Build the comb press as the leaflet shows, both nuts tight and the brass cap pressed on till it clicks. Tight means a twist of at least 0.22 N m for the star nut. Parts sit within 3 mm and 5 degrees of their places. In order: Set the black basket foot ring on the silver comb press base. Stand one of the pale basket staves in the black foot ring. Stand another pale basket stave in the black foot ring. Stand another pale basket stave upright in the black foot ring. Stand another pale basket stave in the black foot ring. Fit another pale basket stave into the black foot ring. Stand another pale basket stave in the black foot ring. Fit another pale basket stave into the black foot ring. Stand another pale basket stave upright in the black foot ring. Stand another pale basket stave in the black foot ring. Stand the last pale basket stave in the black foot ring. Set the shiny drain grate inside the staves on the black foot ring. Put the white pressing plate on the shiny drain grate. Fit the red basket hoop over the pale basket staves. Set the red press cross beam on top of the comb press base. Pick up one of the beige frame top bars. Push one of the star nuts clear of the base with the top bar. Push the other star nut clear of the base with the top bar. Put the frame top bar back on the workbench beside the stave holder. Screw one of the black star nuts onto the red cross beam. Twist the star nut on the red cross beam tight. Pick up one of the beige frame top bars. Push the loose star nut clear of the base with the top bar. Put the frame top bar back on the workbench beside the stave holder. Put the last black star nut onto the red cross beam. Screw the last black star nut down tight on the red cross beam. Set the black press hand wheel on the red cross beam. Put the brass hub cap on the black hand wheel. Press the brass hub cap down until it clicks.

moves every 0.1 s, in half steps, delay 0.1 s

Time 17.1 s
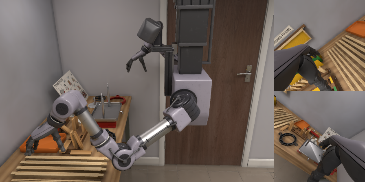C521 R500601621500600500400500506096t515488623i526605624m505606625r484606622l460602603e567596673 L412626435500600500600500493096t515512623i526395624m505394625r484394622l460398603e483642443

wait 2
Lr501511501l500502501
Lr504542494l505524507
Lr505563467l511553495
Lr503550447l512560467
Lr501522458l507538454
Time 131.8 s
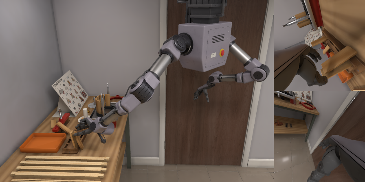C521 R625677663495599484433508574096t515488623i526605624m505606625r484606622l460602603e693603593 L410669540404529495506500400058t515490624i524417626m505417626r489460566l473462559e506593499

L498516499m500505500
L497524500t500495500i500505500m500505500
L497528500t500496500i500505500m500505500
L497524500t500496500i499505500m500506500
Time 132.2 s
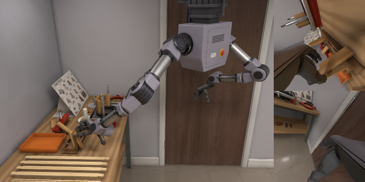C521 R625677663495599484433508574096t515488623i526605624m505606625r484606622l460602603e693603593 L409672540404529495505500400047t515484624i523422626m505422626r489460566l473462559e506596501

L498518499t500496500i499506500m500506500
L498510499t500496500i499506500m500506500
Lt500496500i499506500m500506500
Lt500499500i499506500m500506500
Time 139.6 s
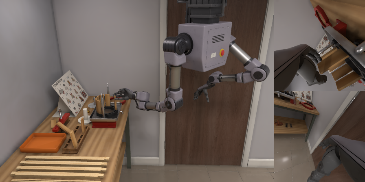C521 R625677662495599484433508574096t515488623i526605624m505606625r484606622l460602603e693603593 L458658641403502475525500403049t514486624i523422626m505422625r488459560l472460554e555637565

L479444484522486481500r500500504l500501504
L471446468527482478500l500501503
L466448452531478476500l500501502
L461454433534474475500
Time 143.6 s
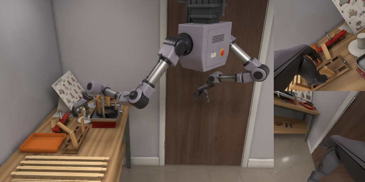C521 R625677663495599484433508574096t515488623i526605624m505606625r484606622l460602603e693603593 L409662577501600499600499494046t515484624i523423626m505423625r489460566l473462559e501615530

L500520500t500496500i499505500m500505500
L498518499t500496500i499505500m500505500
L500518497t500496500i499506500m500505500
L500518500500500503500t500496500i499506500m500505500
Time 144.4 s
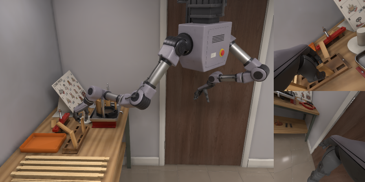C521 R625677663495599484433508574096t515488623i526605624m505606625r484606622l460602603e693603593 L409670577500600499600500494023t515474624i522437626m505436625r489460566l473462559e503618533

Lt500495500i499506500m500505500
Lt500495500i499506500m500505500
Lt500495500i499507500m500506500
Lt500497500i500504500m500506500
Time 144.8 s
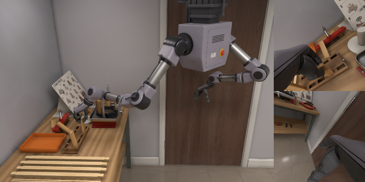C521 R625677663495599484433508574096t515488623i526605624m505606625r484606622l460602603e693603593 L408670577500600499600500494011t515468625i521444626m505442626r489460566l473462559e504618533

Li500504498m500501499
Lt502486495i499509496m500505496r500500499l500500499
Lt503473489i499512494m500509494r500500497l500500497
Lt505465484i499515492m500512493
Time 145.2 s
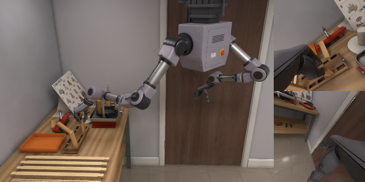C521 R625677663495599484433508574096t515488623i526605624m505606625r484606622l460602603e693603593 L408670577500600499600500494007t514469625i521448626m505446625r489460566l473462559e504618533

L500498500t505467485m500511494r500500497
L500490500i499518492m500513494r500500497l500500498
L502478501t504469487l500500498
L514462508498494499500i498519492r500500497l500500498
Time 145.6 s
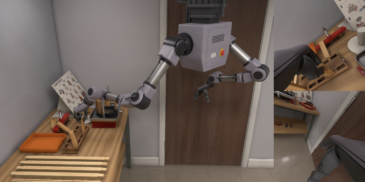C521 R625677663495599484433508574096t515488623i526605624m505606625r484606622l460602603e693603593 L409670577500600499600500494005t515466624i521446626m505446624r489460562l473462556e503618533

L528448519497488498500l500499498
L550444530496480499500t504468486r500499497l500499498
L568446539496472502500
L583450545498466503500r500499498l500499498
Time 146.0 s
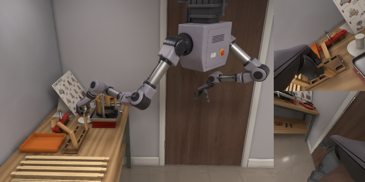C521 R625677663495599484433508574096t515488623i526605624m505606625r484606622l460602603e693603593 L413662579500600498600500500005t514466624i521446626m505446625r489460559l473462554e504618532

L589456548501462506500
L591464549502462507500
L593474553506462505500t505469486i498520491r500499499l500499499
L589484562507462500500
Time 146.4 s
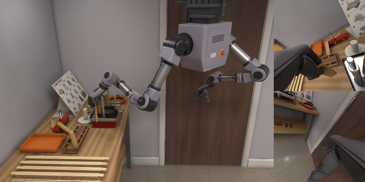C521 R625677663495599485433508574096t515488623i526605624m505606625r484606622l460602603e693603593 L430651588497600497597504525005t514466624i521446626m505446625r488458557l472461551e515628543

L583492570508464496500
L569496582506468495500
L555498589504470495500
L526498598498474499500
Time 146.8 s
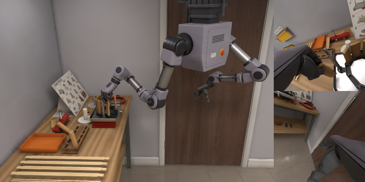C521 R625677663496599485433508574096t515488623i526605624m505606625r484606622l460602603e693603593 L450648603497600502586502552005t515466624i521446626m505446625r488458556l472460551e529634567

L498500599495476504500
L468502599492478507500
L454504593492480507500
L464504591498480503500
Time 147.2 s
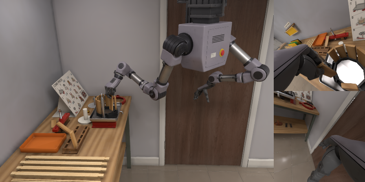C521 R625677663495599485433508574096t515488623i526605624m505606625r484606622l460602603e693603593 L452648622496600499576504565005t515466624i521446626m505446625r488458556l472460551e531628592

L486506592502482497500
L513508585507486490500
L528506569507490488500
L526510545504494491500
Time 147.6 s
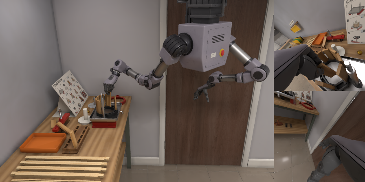C521 R625677663495599485433508574096t515488623i526605624m505606625r484606622l460602603e693603593 L447649643497600498565504576005t515466624i521446626m505446625r488458556l472460551e524616608

L515510524
L508508509
L503502502503500500500
hold
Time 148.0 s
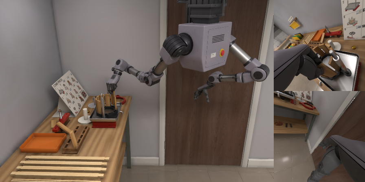C521 R625677663495599484433508574096t515488623i526605624m505606625r484606622l460602603e693603593 L451651650501600499563500578005t515466624i521446626m505446625r488458556l472460551e524613613

hold
hold
hold
L498500499
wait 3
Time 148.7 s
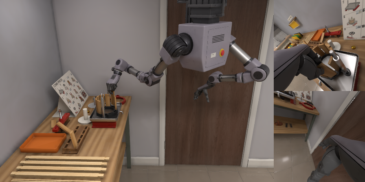C521 R625677663495599484433508574096t515488623i526605624m505606625r484606622l460602603e693603593 L451651650501600501563499578005t515466624i521446626m505446625r488458556l472460551e524613612

L500502500497500500500
L498506499494498498500
L498510499492498497500
L497510500491498498500
L500512500
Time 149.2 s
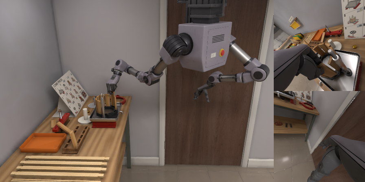C521 R625677663495599484433508574096t515488623i526605624m505606625r484606622l460602603e693603593 L451652649502600497562501578005t515466624i521446626m505446625r488458556l472460551e523612613

L502512501
L500512500
L500512500
L500512500
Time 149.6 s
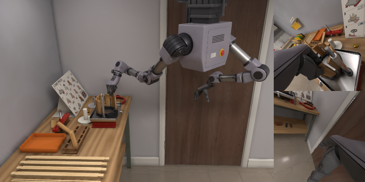C521 R625677663495599484433508574096t515488623i526605624m505606625r484606622l460602603e693603593 L451655649502600495562503578005t515466624i521446626m505446625r488458556l472460551e523611614

L500512500
L500510500
L500510500
L500512500
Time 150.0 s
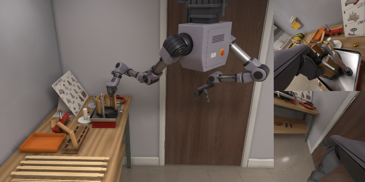C521 R625677663495599484433508574096t515488623i526605624m505606625r484606622l460602603e693603593 L451657649502600495562503578005t515466624i521446626m505446625r488458556l472460551e523611613

L500512500
L500512500
L500512500
L501500498
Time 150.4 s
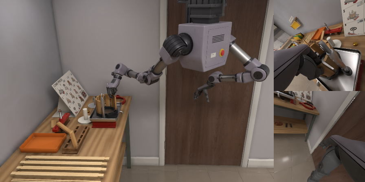C521 R625677663495599484433508574096t515488623i526605624m505606625r484606622l460602603e693603593 L451659649502600495562503578005t514466624i521446626m505446625r488458556l472460551e523611613

hold
hold
hold
hold
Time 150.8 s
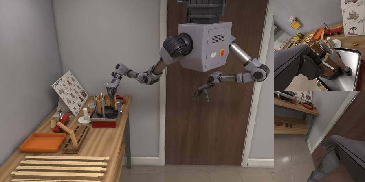C521 R625677663495599484433508574096t515488623i526605624m505606625r484606622l460602603e693603593 L451659649502600495562503578005t515466624i521446626m505446625r488458556l472460551e523612613

hold
L500500500t503479492i499513494m500508496
L500498500t501495499i500503499m500502499
Lt500501500i500499500m500499500
hold
Li500499500m500499500
L500498500t500500499
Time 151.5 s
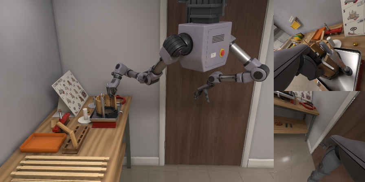C521 R625677663495599484433508574096t515488623i526605624m505606625r484606622l460602603e693603593 L451659649502600495562503578009t515468625i521444626m505444625r488458556l472460551e523612613

L500490500t500503500i500497500m500496500
L500480500t500506500i501489500m500492500r500501504l500501503
L496468499500508497500t500508500i501487500m500490500r500501505l500501504
L490460497500516497500t500509500i501487499m500489500r500501505l500501504
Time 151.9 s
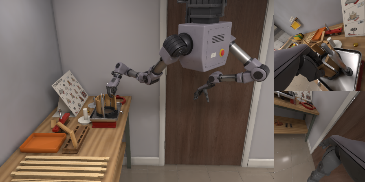C521 R625677663495599484433508574096t515488623i526605624m505606625r484606622l460602603e693603593 L451657649502600495562503578016t515471624i522440626m505440625r488458557l472460551e523612613

L480462490500530497500t500510500i501491499m500489500r500501505l500501505
L472468481499542494500t500510500i501491499m500489500r500501505
L466476472498548493500t500511500i501490500m500489500l500501504
L461482465496552492500t501509500i501491500m500491500
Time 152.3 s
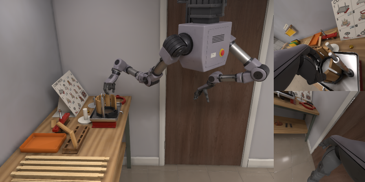C521 R625677663495599484433508574096t515488623i526605624m505606625r484606622l460602603e693603593 L447649647504600494577501564042t514483624i523426625m505426625r489460564l473462557e523614610

L459490464496554492500t501505500m500494500
L459494461496552492500t500501500
L459498459498552493500
L459500459498552493500
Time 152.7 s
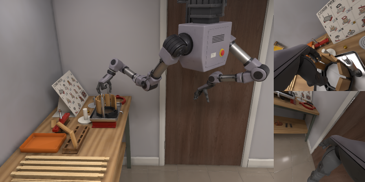C521 R625677663495599484433508574096t515488623i526605624m505606625r484606622l460602603e693603593 L440647641507599490593497535058t515491624i524417625m505417625r489460565l473462560e519619601

L460502460496552495500
L460502460497554498500
L465506461496554499500
L466508459496554499500
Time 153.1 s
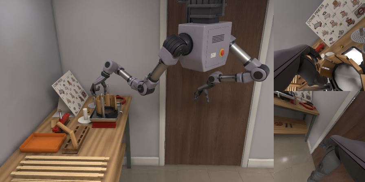C521 R625677663495599484433508574096t515488623i526605624m505606625r484606622l460602603e693603593 L430647631506599484600493493058t515490624i524417625m505417625r489460565l473462560e513622589

L469512459496552499500
L471514458494554501500
L476516459494552501500
L475520456496552502500
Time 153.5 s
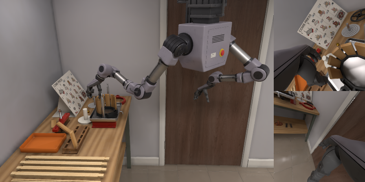C521 R625677662495599484433508574096t515488623i526605624m505606625r484606622l460602603e693603593 L424649623500598480591492460058t515490624i524417625m505417625r489460565l473462560e507623575

L478522456495552504500
L481522456495554506500
L482524454496552509500
L483524452494550511500
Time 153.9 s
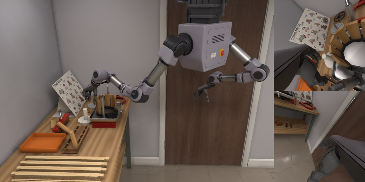C521 R625677663495599484433508574096t515488623i526605624m505606625r484606622l460602603e693603593 L418653613488597478566491425058t515490624i524417625m505417625r489460565l473462560e503622559

L485526454495552514500
L487524455494550515500
L489524452494550518500
L491524453494550518500
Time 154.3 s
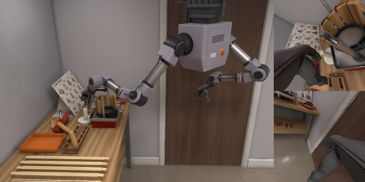C521 R625677663495599484433508574096t515488623i526605624m505606625r484606622l460602603e693603593 L414658604471594481535492407058t515490624i524417625m505417625r489460565l473462560e500619544

L489524452494550518500
L489524452494548518500
L490524450495548516500
L493520457496542515500
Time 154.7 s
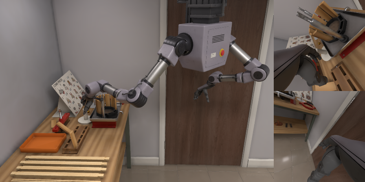C521 R625677663495599484433508574096t515488623i526605624m505606625r484606622l460602603e693603593 L411663594453588491501490400058t515490624i524417625m505417625r489460565l473462560e499613530

L493514467499534512500
L496510479500522507500
L498504489
L501502496499504502500
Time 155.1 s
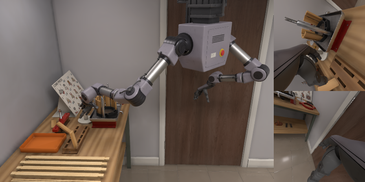C521 R625677663495599484433508574096t515488623i526605624m505606625r484606622l460602603e693603593 L409666587445583502478488403058t515490624i524417625m505417625r489460565l473462560e497608524

hold
hold
B501501500
B506506500
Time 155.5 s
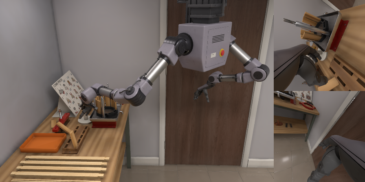C521 R625677663495599484433508574096t515488623i526605624m505606625r484606622l460602603e693603593 L409667587444583503476487404058t515490624i524417625m505417625r489460565l473462560e497607523

B516516500
B527527500
B536536501
B540541501
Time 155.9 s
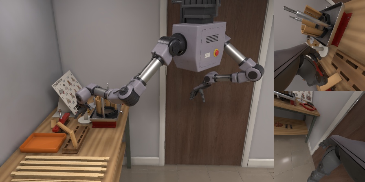C521 R614677663495599484433508574096t515488623i526605624m505606625r484606622l460602603e685603593 L398667587444583503476487404058t515490624i524417625m505417625r489460565l473462560e488608524

B540540500
L500500500 B536535500
B528528500
B517517501
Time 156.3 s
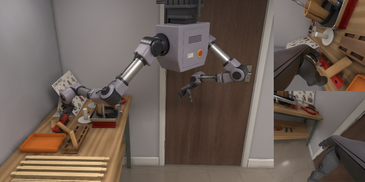C521 R591677665495599485433508574096t515488623i526605624m505606625r484606622l460602603e662603595 L375666589444583503476487404058t515490624i524417625m505417625r489460565l473462560e465608525

hold
hold
hold
hold
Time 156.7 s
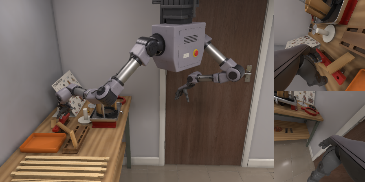C521 R587677665496599484433509573096t515488623i526605624m505606625r484606622l460602603e655603596 L372667589445583503476487404058t515490624i524417625m505417625r489460565l473462560e459608526

hold
hold
L500512500
L500524500
L500542500
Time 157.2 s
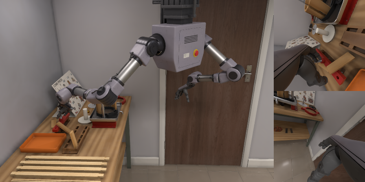C521 R587677665495599484433508573096t515488623i526605624m505606625r484606622l460602603e656603596 L372667589444583503476487404058t515490624i524417625m505417625r489460565l473462560e460608526

L498552499
L500548500
L502532501
L500516500
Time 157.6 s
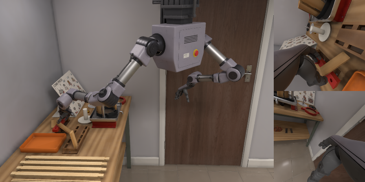C521 R587677665495599485433508573096t515488623i526605624m505606625r484606622l460602603e656603596 L372676589445583503476487404058t515490624i524417625m505417625r489460565l473462560e461612531

hold
hold
hold
L500506500t500496500i500503500m500504500
L498514499t500494500i500505500m500505500
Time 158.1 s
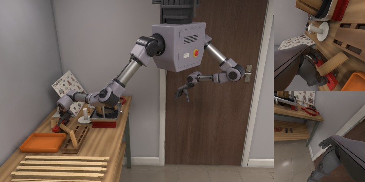C521 R587677665495599484433508573096t515488623i526605624m505606625r484606622l460602603e656603596 L372679589444583503476487404058t515490624i524417625m505417625r489460565l473462560e461613533

L498526499m500505500
L498530499t500496500i500505500m500505500
L499526502t500496500i500505500m500505500
L500520500t500496500i500505500m500505500
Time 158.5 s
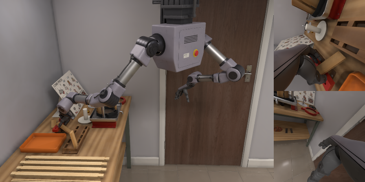C521 R587677665495599484433508573096t515488623i526605624m505606625r484606622l460602603e656603596 L371684588445583503476487404047t515484624i523422625m505423625r489460565l473462560e461614536

Lt500496500i500505500m500505500
L500502500t500496500i499505500m500505500
Lt500496500i499505500m500505500
L500500500501500498500t500496500i499505500m500505500
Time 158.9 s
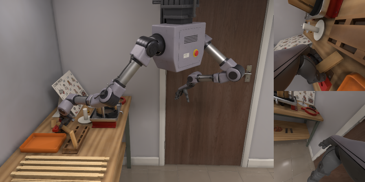C521 R587677665495599484433508573096t515488623i526605624m505606625r484606622l460602603e656603596 L372686588445583503476487404037t515480624i523428625m505428625r489460565l473462560e461615538

Lt500499500i500501500m500501500
Lt501487498i500506499m500505498r500500499l500500499
Lt502476493i499511496m500510495r500500497l500500497
Lt503468489i499516495m500515494
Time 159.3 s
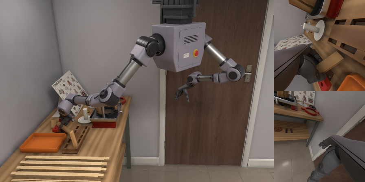C521 R587677665495599484433508573096t515488623i526605624m505606625r484606622l460602603e656603596 L372686589445583503476488404032t515478625i522431626m505431625r489460565l473462559e461615538

L500490500r500500497
L500478500498498499500t503469489i499517495m500516494r500500497l500500498
L504462498500494493500t503469490l500500498
L512450497504490485500r500500497l500500498
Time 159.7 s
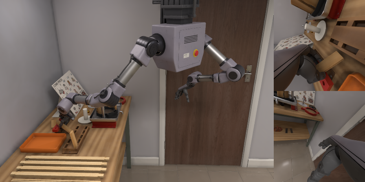C521 R587677665495599484433508573096t515488623i526605624m505606625r484606622l460602603e656603596 L372683588446584502477488403030t514477624i522432625m505432625r489460561l473462556e461615536

L524450495506482475500l500500498
L531454496507474465500r500499497l500499498
L536458499507470458500
L537460501507468458500t504469489r500499498l500499498
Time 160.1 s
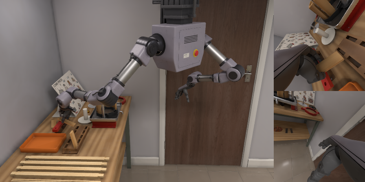C521 R587677665495599484433508573096t515488623i526605624m505606625r484606622l460602603e656603596 L378673587464593499490495401030t514477624i522432625m505432625r488459558l473462553e460610528

L537460501505468456500
L539464502503468457500
L536460505503468457500r500499499l500499499
L535462504501468456500
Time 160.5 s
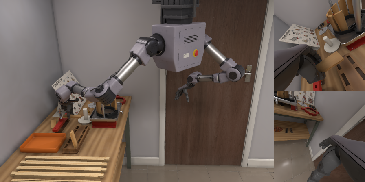C521 R587677665495599484433508573096t515488623i526605624m505606625r484606622l460602603e656603596 L387665588495600496513497401030t514477624i522432625m505432625r488458556l473461552e458604523

L533464503501468456500
L535464504498466456500
L535466504498468456500
L534466505498468456500
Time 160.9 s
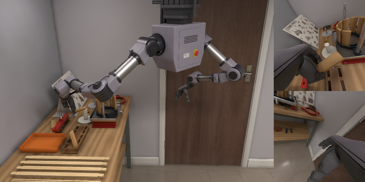C521 R587677665495599484433508573096t515488623i526605624m505606625r484606622l460602603e656603596 L395658588526596498534489407030t514477624i522432625m505432625r488457555l472460551e456599520

L532466504495470456500
L535466504494470455500
L535466504494470455500
L533466503492470454500
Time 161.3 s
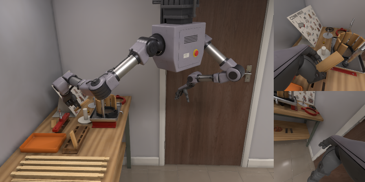C521 R587677665495599484433508573096t515488623i526605624m505606625r484606622l460602603e656603596 L404650589555583504548473417030t514477624i522432625m505432625r488457555l472460551e453595519

L533468503491472456500
L535470504491472456500
L536472502491474456500
L537472501489474454500
